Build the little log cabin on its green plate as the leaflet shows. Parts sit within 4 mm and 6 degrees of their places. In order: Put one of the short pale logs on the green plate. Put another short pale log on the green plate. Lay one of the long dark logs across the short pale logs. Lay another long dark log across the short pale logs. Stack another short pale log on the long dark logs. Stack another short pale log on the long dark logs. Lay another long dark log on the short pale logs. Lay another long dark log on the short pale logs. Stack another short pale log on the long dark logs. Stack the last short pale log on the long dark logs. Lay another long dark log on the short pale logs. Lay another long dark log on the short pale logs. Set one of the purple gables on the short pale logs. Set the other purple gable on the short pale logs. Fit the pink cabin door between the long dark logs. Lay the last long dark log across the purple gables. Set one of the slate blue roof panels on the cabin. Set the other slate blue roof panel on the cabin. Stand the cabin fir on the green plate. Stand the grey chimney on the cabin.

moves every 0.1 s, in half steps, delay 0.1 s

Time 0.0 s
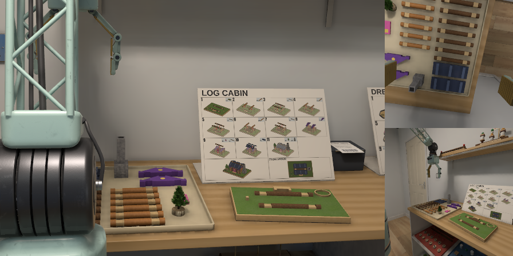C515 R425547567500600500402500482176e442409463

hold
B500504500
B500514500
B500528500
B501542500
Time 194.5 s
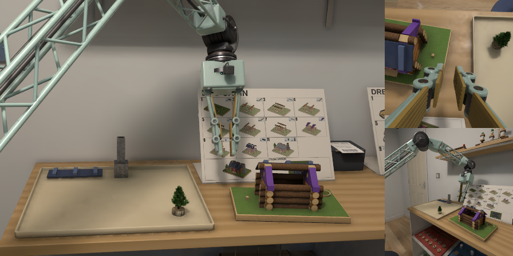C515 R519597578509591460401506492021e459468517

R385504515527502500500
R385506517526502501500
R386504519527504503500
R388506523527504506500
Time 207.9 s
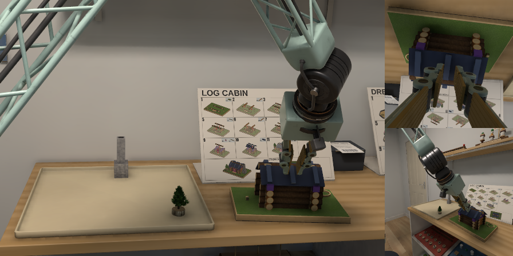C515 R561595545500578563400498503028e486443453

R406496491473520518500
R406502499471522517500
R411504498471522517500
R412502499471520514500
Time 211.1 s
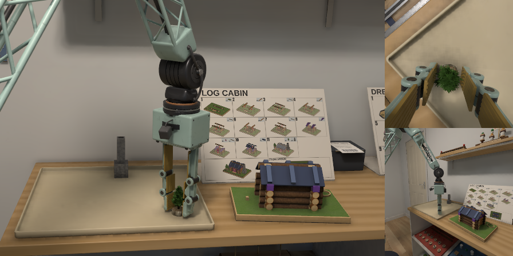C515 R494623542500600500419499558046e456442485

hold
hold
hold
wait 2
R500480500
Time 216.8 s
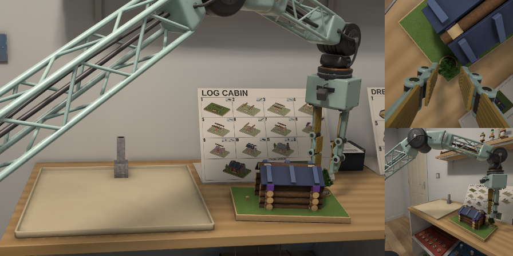C515 R592599577500600501428499569036e504487499

R413438510501490499500
R396456514504486496500
R392468516505482494500
R389476516507478495500
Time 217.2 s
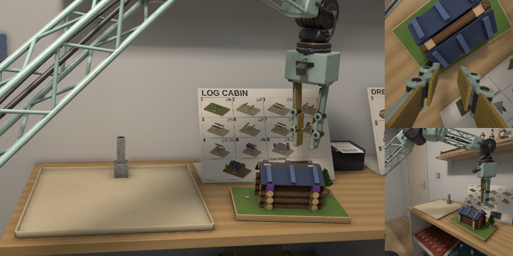C515 R573587579503600503423500563036e488468496

R389482516508476497500
R386486516508476497500
R387488514510476495500
R386490516511476497500
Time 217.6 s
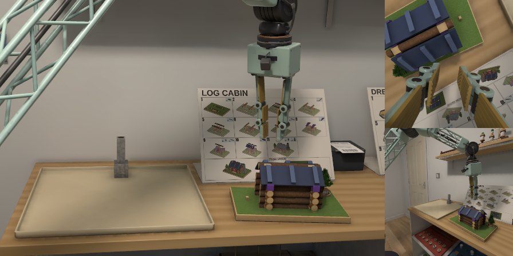C515 R550584583507599510413501549036e471452490

R387492514511476499500
R388494517511476499500
R388494517511476499500
R386496516510476501500
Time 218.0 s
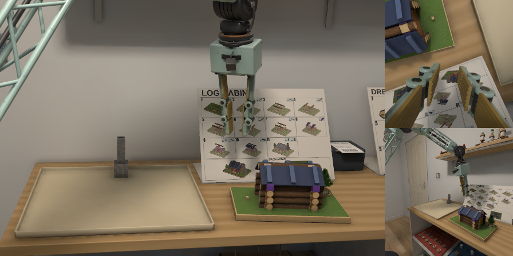C515 R527582586509598520406501534036e456442484

R388498517510476501500
R388500517511476502500
R388500517511476502500
R388502517511476502500
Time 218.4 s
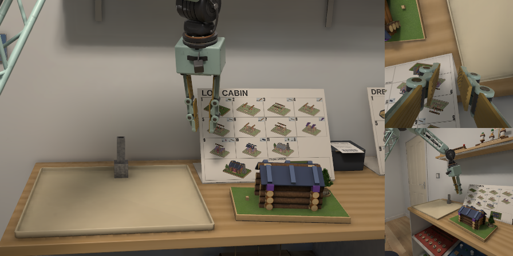C515 R503582589507596529402502517036e445435480

R386502519511476502500
R386502519513476504500
R388504520513476504500
R389508521510476504500
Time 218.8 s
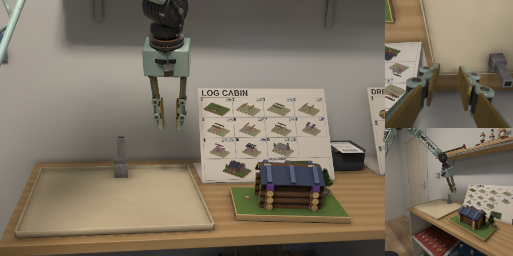C515 R479582593502593538400502501036e435431477

R388510523507476504500
R392518527506480505500
R400526528503486505500
R432532528500492506500
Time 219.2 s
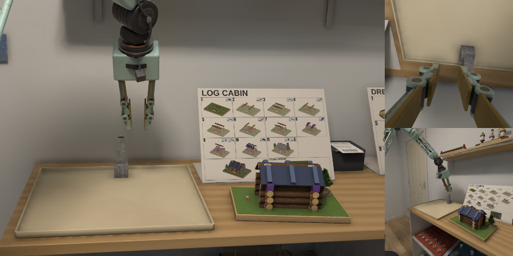C515 R456585597496591542401502487036e428431479

R464530522
R489522515
R493514510500498503500
hold
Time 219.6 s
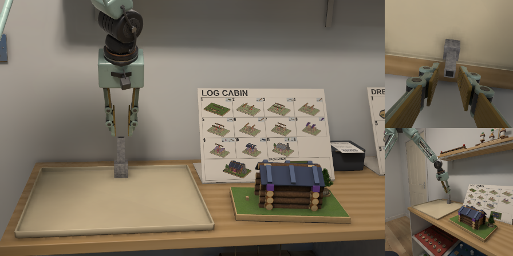C515 R449591601494591541401500484036e427434484

hold
hold
R498522511
R495544520
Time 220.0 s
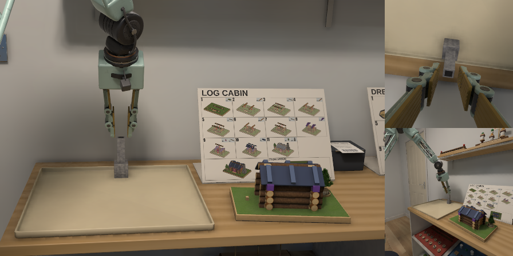C515 R449591602493591541401500484036e428434486

R496556526
R498544520503498500500
R499524513
R499510504
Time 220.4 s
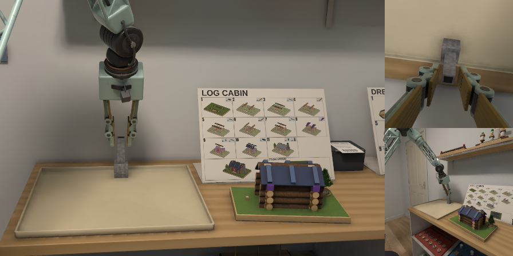C515 R448601606493591541401500483036e429439494

hold
R500500500500500500480
hold
hold
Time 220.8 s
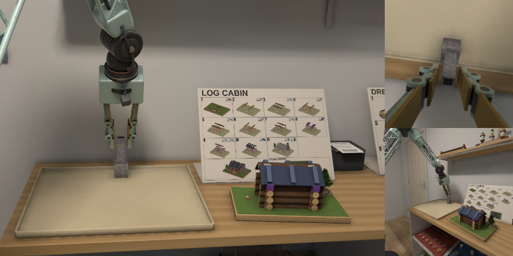C515 R448602606493591542401500483036e429439494

hold
hold
hold
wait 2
R504484493500502500500
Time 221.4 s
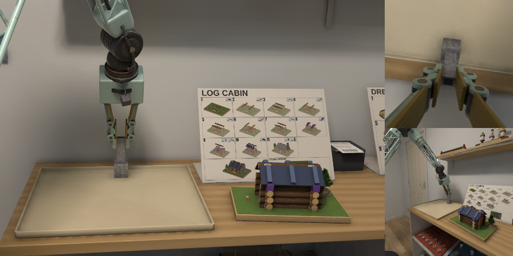C515 R448602606493591542401500483023e429439494

R512468481500504500500
R536456465500514500500
R560462457500524500500
R569474457499532501500
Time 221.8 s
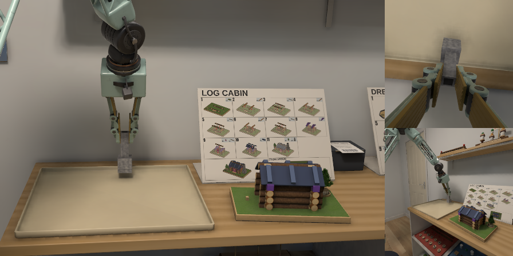C515 R455594600496590543400500492023e430434485

R567484461497538500500
R565492467497542497500
R562494467498542496500
R559496470500540497500
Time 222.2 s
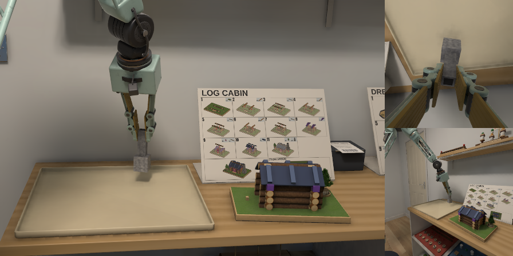C515 R468591593508590542402499520023e431432479

R558498471499538499500
R556498470497538497500
R556498470497538497500
R559498470499538499500
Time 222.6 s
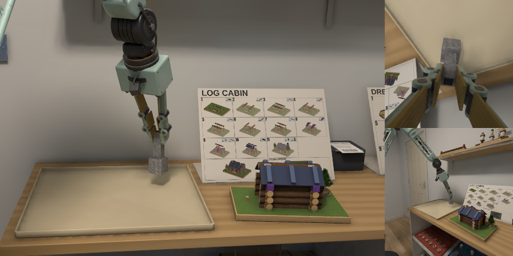C515 R480591587518591538411499545023e432431477

R562496470499540499500
R564498471499542499500
R565498470498542496500
R565498470498542496500
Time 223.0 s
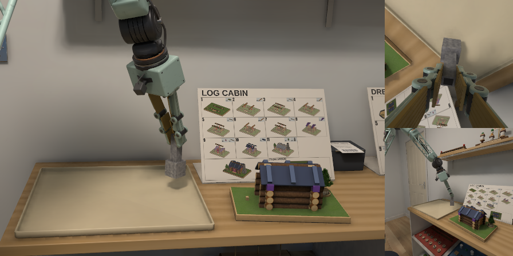C515 R493591580528591531427499569023e434431477

R565498470498542496500
R565498470499542499500
R565500470499542499500
R564500471500542497500
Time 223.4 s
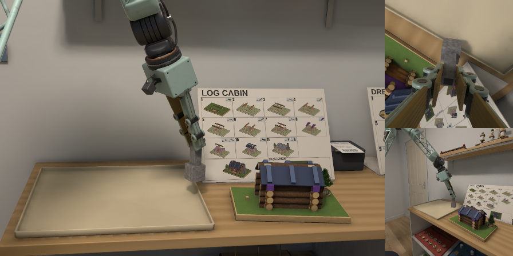C515 R506590574535591522450499587023e437433478

R564502471498542496500
R563502468498540496500
R564500471497540497500
R572504468499540499500
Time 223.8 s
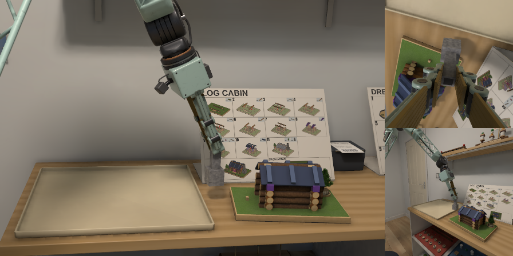C515 R519591567540591510477499597023e442435481

R583508467499538499500
R579510472500528497500
R560514484
R536510492500504494500
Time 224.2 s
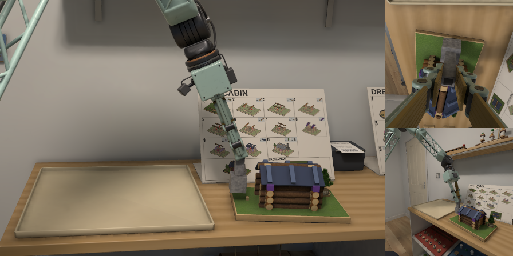C515 R534593562541591501497500600023e451440484

R521508497
R508504500
hold
hold
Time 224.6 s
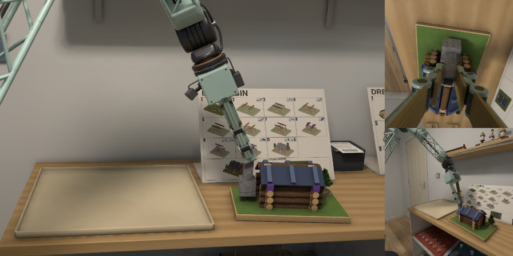C515 R537594561543590501497500600023e452441485

hold
hold
R504506501
R506512500
R504512501
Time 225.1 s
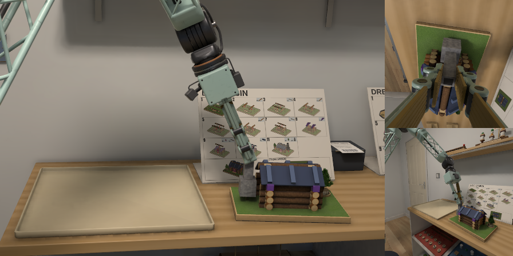C515 R538595561543591501497500600023e453441486

R500508500
R500508500
R501512499
R500512500
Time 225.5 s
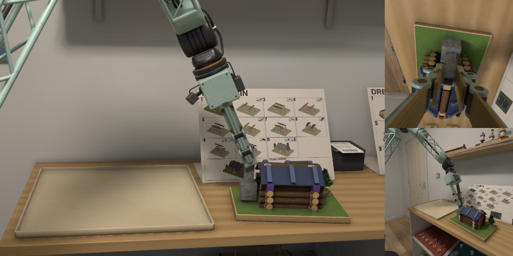C515 R538597561543590501497500600023e454442487

R500512500
hold
R500502500501500501500
hold
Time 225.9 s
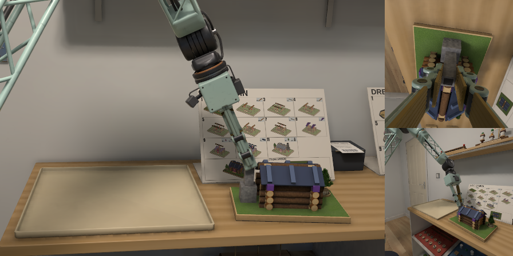C515 R538598561543590501497500600023e454442487

R500502500
R500502500500500500512
hold
hold
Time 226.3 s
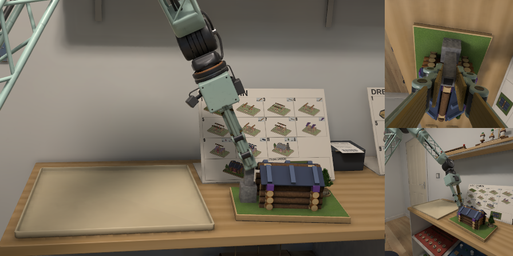C515 R538598561543590501497500600024e454442487

hold
hold
hold
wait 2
R493486499
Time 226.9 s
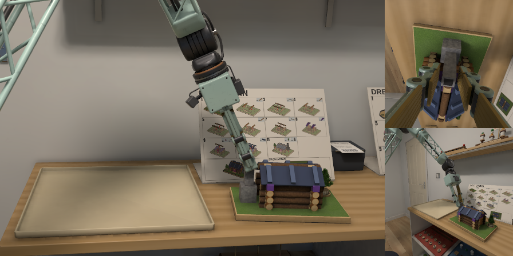C515 R538599561543590502497499600035e454443487

R484468499
R476440500
R473420500500500500540
R482406500499502501540
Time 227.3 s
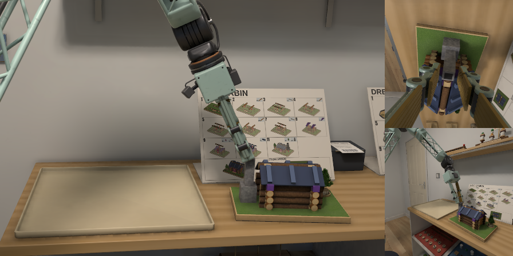C515 R534588561543590502497499600035e448437482

R493404499499500501540
R503426500499500501540
R504450498499500501538
R506474503
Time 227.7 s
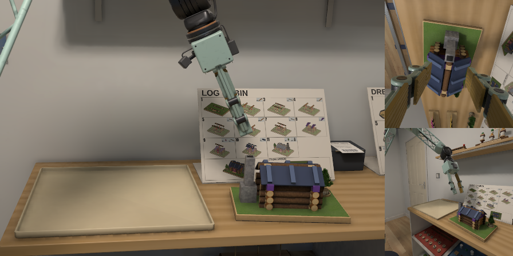C515 R533572561542591502497499600081e444433475

R503486500
hold
hold
hold
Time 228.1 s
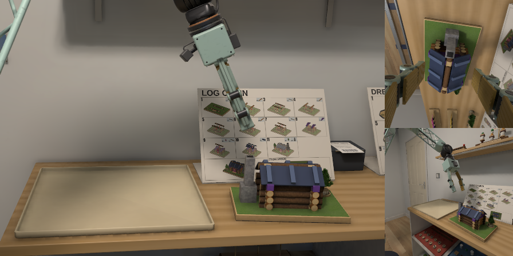C515 R533570561542591501497500600090e444432474

hold
hold
hold
hold
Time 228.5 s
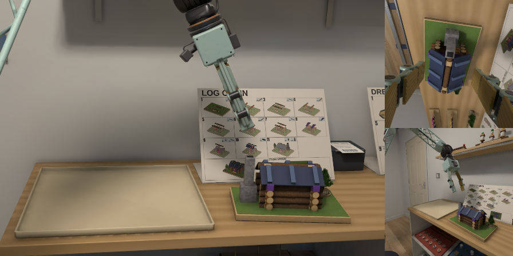C515 R533570561542591501497500600090e444432474

hold
hold
hold
hold
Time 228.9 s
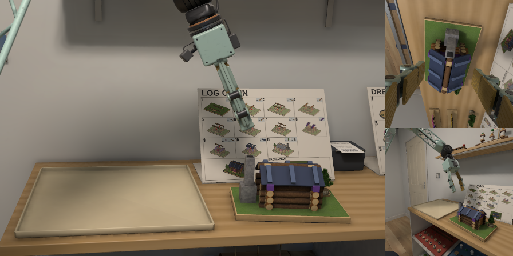C515 R533570561542591501497500600090e444432474

done
